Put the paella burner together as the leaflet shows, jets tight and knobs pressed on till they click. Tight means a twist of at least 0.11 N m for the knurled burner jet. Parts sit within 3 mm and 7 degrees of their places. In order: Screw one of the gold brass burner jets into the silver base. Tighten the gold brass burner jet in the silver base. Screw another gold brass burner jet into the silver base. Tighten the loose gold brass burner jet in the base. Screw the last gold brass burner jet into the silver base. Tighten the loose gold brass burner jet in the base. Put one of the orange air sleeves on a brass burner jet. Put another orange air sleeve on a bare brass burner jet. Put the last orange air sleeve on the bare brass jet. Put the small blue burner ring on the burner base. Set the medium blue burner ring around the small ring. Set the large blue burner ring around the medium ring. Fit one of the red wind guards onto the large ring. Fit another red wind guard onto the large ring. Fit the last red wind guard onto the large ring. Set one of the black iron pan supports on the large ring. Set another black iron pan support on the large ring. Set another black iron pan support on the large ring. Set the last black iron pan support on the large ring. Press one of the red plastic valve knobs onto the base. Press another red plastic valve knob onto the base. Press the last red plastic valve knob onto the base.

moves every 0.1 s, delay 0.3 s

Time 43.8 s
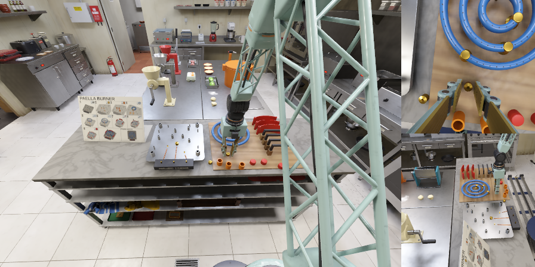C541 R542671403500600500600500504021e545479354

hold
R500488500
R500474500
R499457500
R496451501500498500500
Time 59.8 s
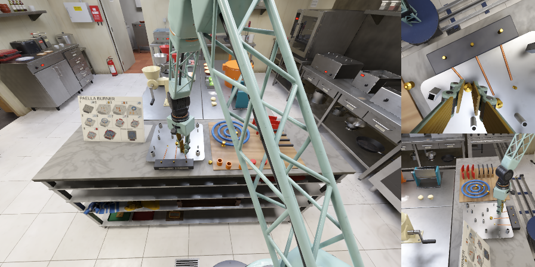C541 R475667404500600499423500564020e503483347

R501499499500543499500
R501499499500543500500
R502499499500543500500
R502499499500543499500
R502499499500542499500
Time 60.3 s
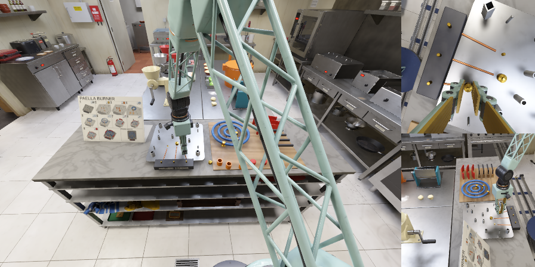C541 R475667404500600500490500599020e503483347

R501499499500542500500
R501499499500543500500
R501499499499543499500
R501499499499543500500
R501499498500542500500
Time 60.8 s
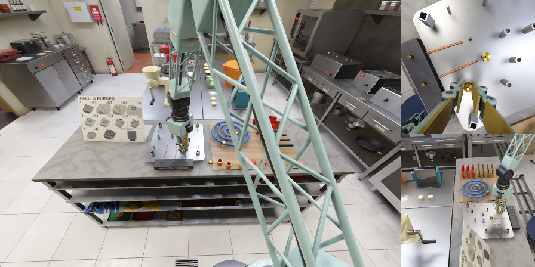C541 R475667404500600500562500579020e503483347

R501499498500542500500
R501499498499543500500
R501499498499543500500
R501499498499543500500
R501499498499543500500
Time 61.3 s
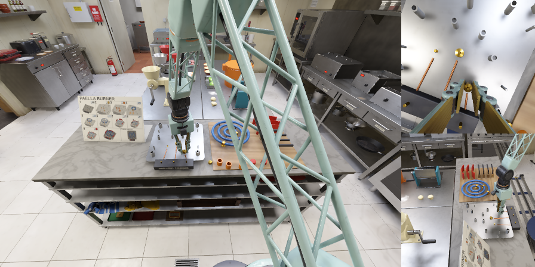C541 R475667404500600500599500513020e503483347

R500499498499543500500
R500499498500543500500
R500499498500543500500
R500499499499542500500
R500499499499542500500
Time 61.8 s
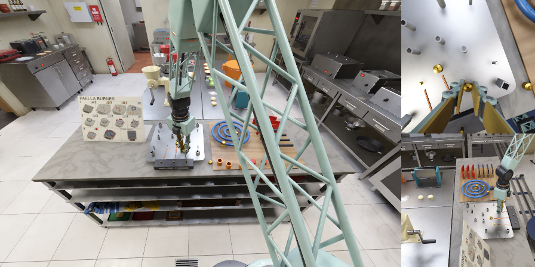C541 R475667404500600500580500440020e503483347

R500499499500543500500
R500499499500543500500
R500499499500543500500
R500499499500543500500
R500499499500542500500
